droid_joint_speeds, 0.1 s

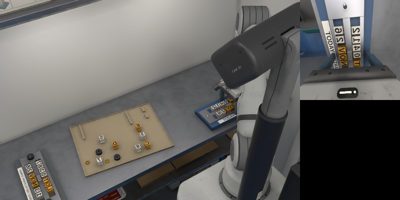R joints 36 47 108 1 25 54, 471 -297 37, 0 1 -100, 100 -1 0, 96. Torso joints 587. Base. Camera -361 558 1159, 64 -34 -68, -50 -86 -4

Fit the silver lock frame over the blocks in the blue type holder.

[0.00, -0.24, 0.05, 0.00, 0.18, 0.01, 0.13, 0.000, 0.000, 0.000, 0.00]
